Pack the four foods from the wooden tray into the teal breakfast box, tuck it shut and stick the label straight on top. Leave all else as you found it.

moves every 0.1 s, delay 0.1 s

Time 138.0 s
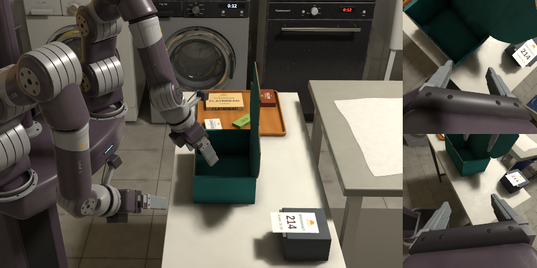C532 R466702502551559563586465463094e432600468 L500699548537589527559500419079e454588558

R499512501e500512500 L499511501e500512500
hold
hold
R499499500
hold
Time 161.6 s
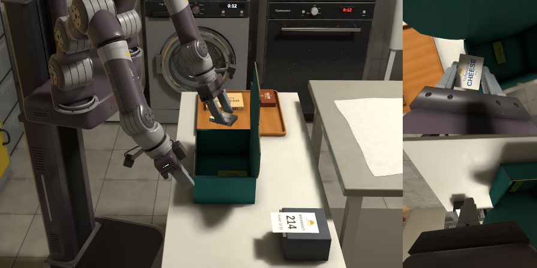C532 R491702524550587507487500599000e437602558 L519712619541589482460500408054e467604658

L513502473499481499500
L513502474500481499500
L512501475500482500500
L510501477499484500500
L506501486499490499500
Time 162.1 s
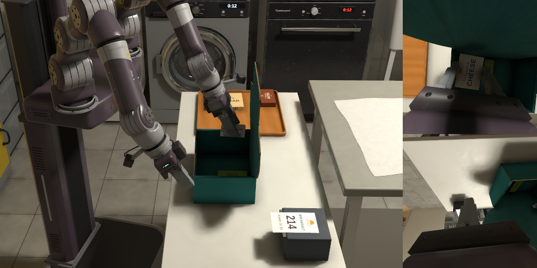C532 R491702524550587507486500599000e437602558 L526714605545589498494500400054e470613645

hold
hold
L499498502
hold
hold
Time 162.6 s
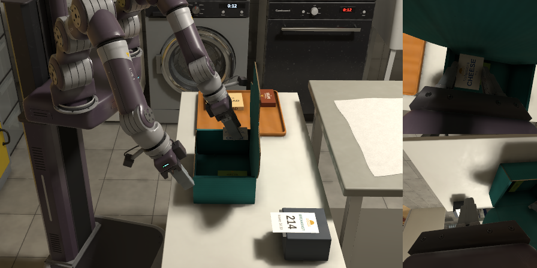C532 R491702524550586507486500599000e437602558 L527714604546589499497500400054e470614644

L499513502
L499527503
L500535502
L499538502
L499538502
